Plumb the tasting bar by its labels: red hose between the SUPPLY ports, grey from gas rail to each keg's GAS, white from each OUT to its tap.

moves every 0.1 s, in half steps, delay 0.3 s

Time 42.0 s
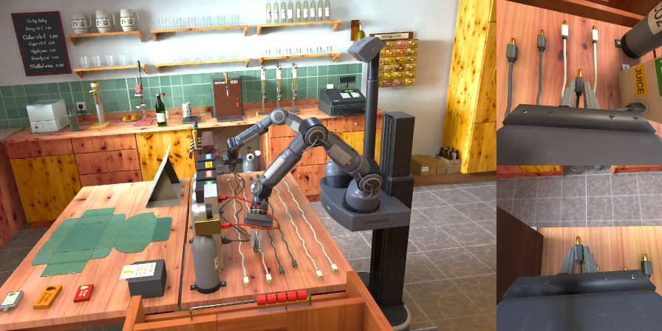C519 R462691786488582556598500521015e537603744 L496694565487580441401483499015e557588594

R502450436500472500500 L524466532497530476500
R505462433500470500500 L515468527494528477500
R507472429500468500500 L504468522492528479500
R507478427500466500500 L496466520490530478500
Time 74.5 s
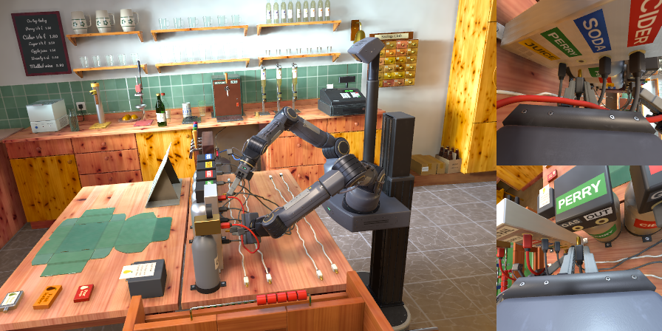C519 R471652600447574459490542590015e539597693 L475679573434541563494413550015e578612547

R503498505 L501496504
R502498507500498500500
L501496504500502500500
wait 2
L504498501
R502498501 L501498502
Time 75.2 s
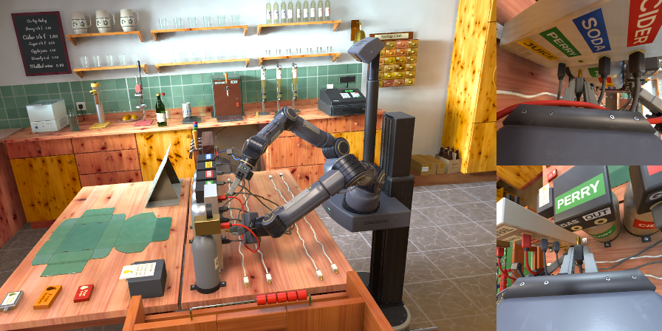C519 R471653601447575459489542590015e538596693 L475679573435541564494413550015e578612547

R494498500 L496498501
R485498500 L489498501e478502510
R482500499 L483498501
R479500500 L479498502
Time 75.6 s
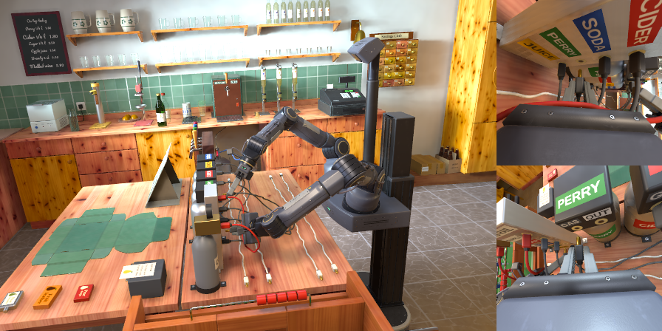C519 R471652600447575459489542590015e538597693 L475679573435541564494413549015e578612547

R477498499 L475498499
R473498498499502502500 L471496498
R463498504499502504500 L467498499499496502500
R453500509498502506500 L461498499
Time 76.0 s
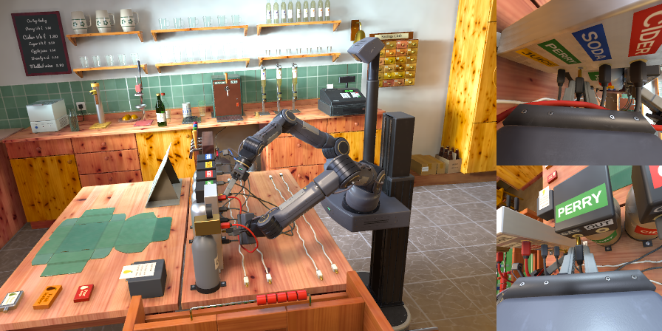C519 R466653600447575459489542590015e537599692 L470679573435541564494413549015e574612549

R452500513498504506500 L463498499499492504500
R450500514 L463498499
R450500514 L463498497
hold
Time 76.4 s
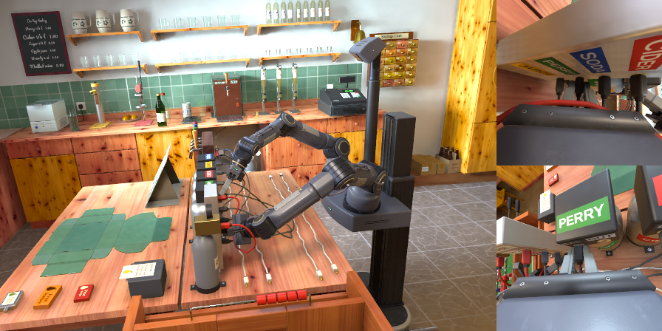C519 R462652599447574458489542590015e535603689 L466679573435540564495413549015e570615550

hold
R454500514 L467498499
R472500508499504504500 L482498499499494502500
R493498502499502502500 L498496499500498500500
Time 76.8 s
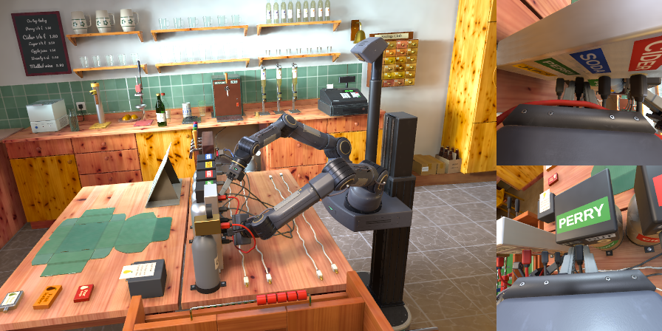C519 R462652599448574458489542590015e535605688 L466679573435540564495413549015e568617551

R504498501500502500500 L504496499499500498500
R508498502501502498500 L508496500
L506496502501500498500
R505498504
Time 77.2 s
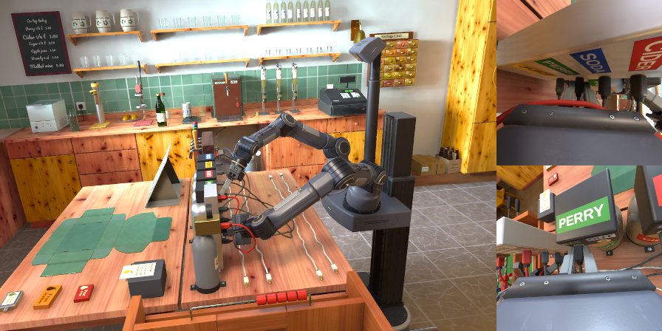C519 R462652599448575458489542590015e535604689 L466679573435540565495413549015e569615551

hold
hold
hold
hold
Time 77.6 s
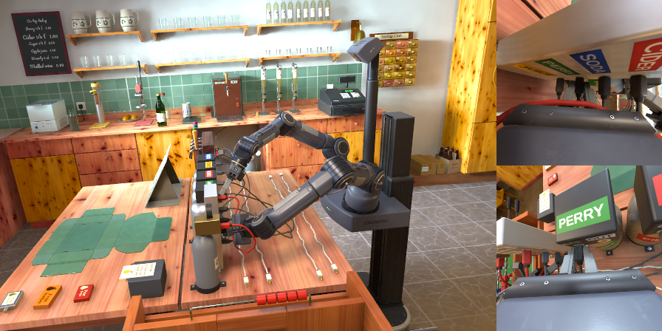C519 R462652599448575459490542590015e536602689 L466679573436541565495413549015e570614551

R503496503500500500500 L504496501500500500500
hold
R506496502
hold
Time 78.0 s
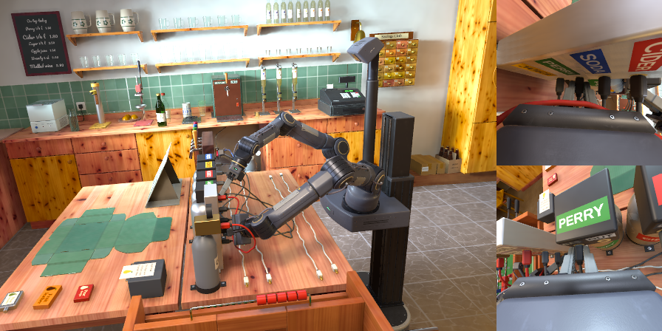C519 R462652599448575459490542590015e536602689 L466679573435541565494413549015e570614551

R506496502500500500510 L506496502500500500510
hold
hold
hold
hold
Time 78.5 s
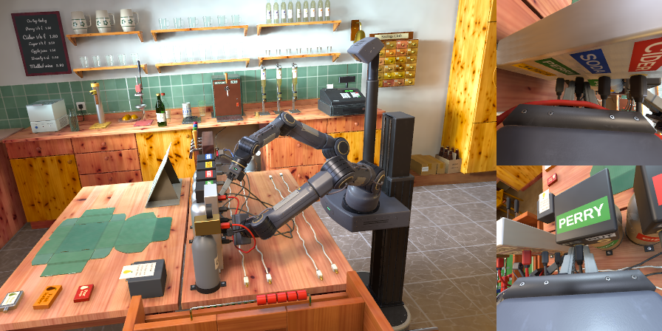C519 R462652599448575459490542590015e536602689 L466679573435541564494413549015e570614551

R501500502
R503498503 L504498499
R511490505500498500500 L510494495
R519482514 L518490489498500499500
